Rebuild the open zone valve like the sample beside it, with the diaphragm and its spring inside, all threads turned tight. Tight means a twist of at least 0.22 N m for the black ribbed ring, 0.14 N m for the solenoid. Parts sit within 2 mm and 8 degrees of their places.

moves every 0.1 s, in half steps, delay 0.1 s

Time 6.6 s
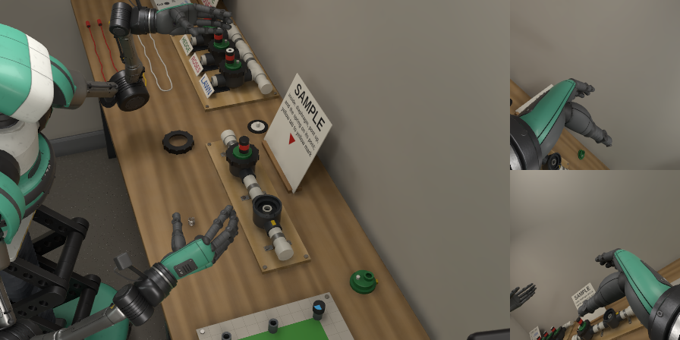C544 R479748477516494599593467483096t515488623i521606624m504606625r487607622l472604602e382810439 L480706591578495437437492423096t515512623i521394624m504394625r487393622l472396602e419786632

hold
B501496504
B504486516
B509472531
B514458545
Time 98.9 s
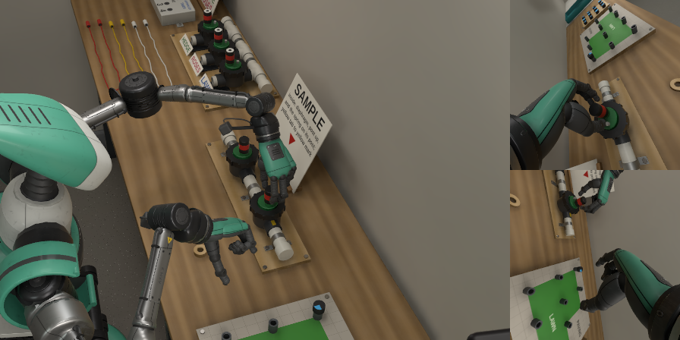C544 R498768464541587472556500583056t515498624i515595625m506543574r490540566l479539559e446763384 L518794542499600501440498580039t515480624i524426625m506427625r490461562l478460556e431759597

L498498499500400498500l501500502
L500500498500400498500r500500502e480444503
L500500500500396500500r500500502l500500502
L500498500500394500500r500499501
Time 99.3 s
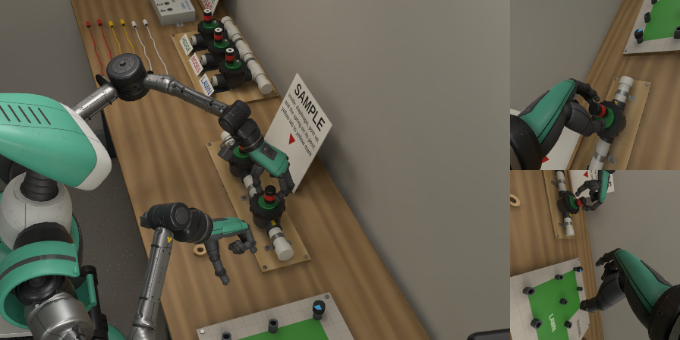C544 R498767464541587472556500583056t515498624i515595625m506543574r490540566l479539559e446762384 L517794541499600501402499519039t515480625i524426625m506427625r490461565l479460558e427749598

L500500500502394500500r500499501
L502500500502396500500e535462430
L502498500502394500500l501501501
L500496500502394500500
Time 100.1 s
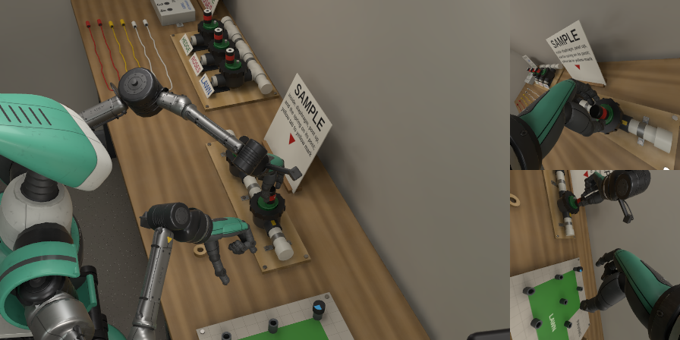C544 R498768464541587472556500583056t515498624i515595625m506543574r490540566l479539559e446763384 L518793542501600500477500403039t515480625i524426625m506427625r490460566l479461560e442744566

L497500495500420502500
L497502497500446500500
L498500499500476500500
hold
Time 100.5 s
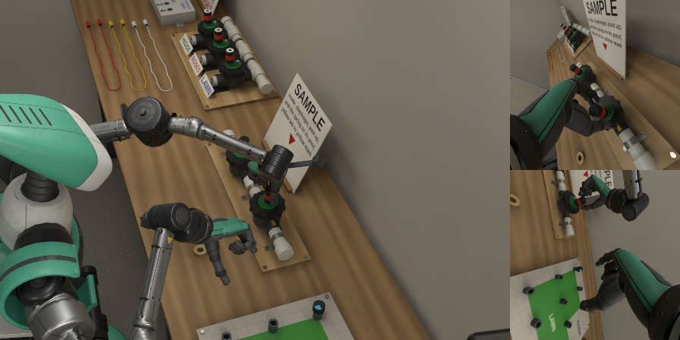C544 R498768464541587472556500583056t515498624i515595625m506543574r490540566l479539559e446763384 L518793541500600500519500402039t515480625i524426625m506427625r490460566l479461560e445750552

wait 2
L500500500
hold
L500502502
L500504502
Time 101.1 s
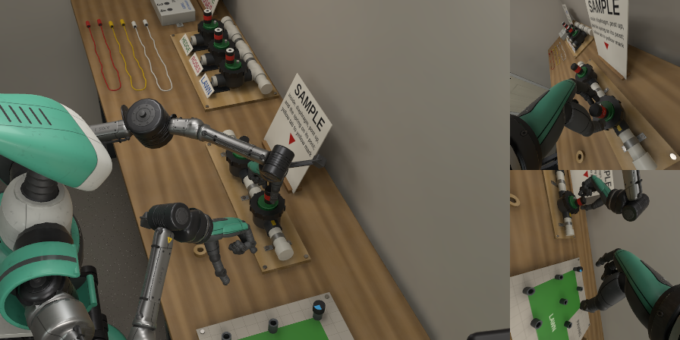C544 R498768464541587472556500583056t515498624i515595625m506543574r490540566l479539559e446763384 L518794541500600500518500402039t515480625i524426625m506427625r490460566l479461560e445750552

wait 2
Lt500499500
L498496499t500493500i500506500m500506500
L498494499t500488500i500512500m500512500
L498496499t500491500i500509500m500508500
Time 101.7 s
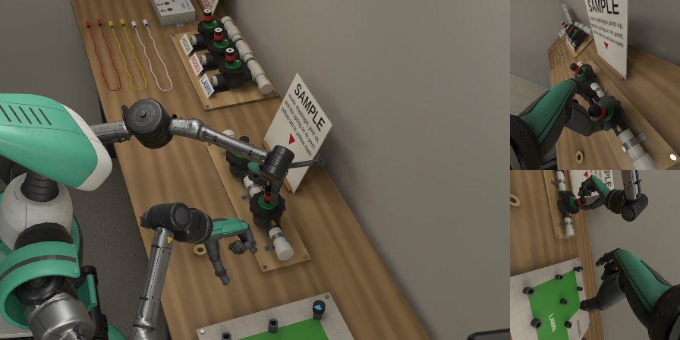C544 R498768464541587472556500583056t515498624i515595625m506543574r490540566l479539559e446763384 L518794541500600500518500402031t515476625i524430625m506430625r490460566l479461560e445750552

Lt500491498i499504499m500503499r500500499l500500499
Lt502479493i499507497m500508496r500500497l500500497
L500500500500504500500t503469487i498513495m499513493l501500497
L498500500500526500500t503468486i498515495m499515493r500500497
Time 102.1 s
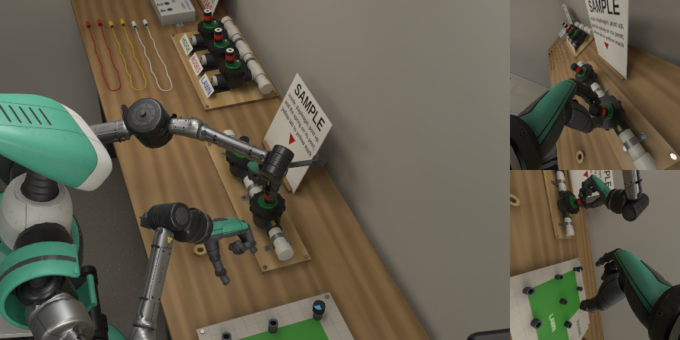C544 R498768464541587472556500583056t515498624i515595625m506543574r490540566l479539559e446763384 L518794541500600500518500402020t516470624i524435625m506435625r490460564l479461558e445750552

L498498500500554500500t503468485i498516494m499516492r500500497l501499497
L499498502498580500500
L499500502498594500500t503469486r500500497l500500498
L498500500498600500500t503470486m500515493r500500497l500500498
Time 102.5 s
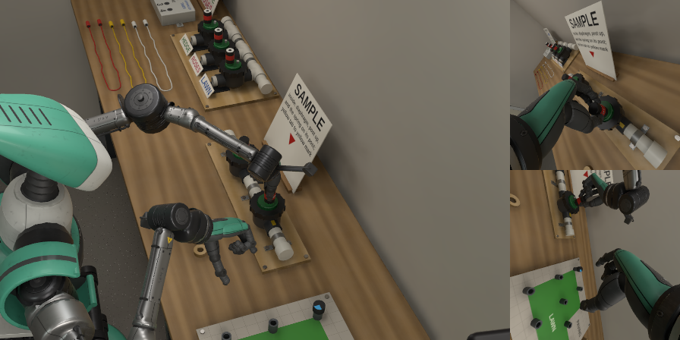C544 R498768464541587472556500583056t515498624i515595625m506543574r490540566l479539559e446763384 L517794541500600500474500404019t516469624i524435625m505435624r490460561l479460555e441745570

L500500500498602500500
L500500500498604500500t502471487i497515495m501514494r500499497l500499498
L500500500498604500500
L500500498498602500500
